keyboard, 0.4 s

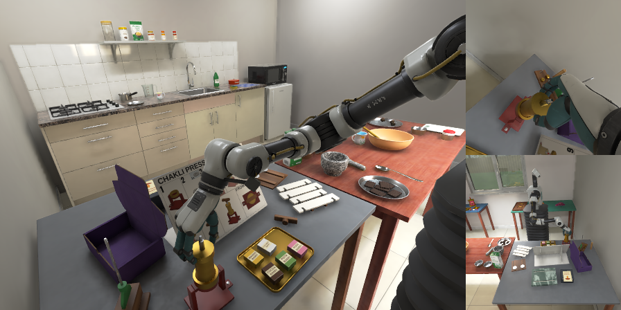R -91 412 390, 0 100 1, -69 1 -73, 48, tips 13 15 124, 24 78 125, 6 78 125, -10 40 61, -21 39 55. Base. Camera 594, -2 41 91, 100 5 0

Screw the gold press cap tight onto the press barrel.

> e41 x15 ring 0 1 -2 little 0 1 -2
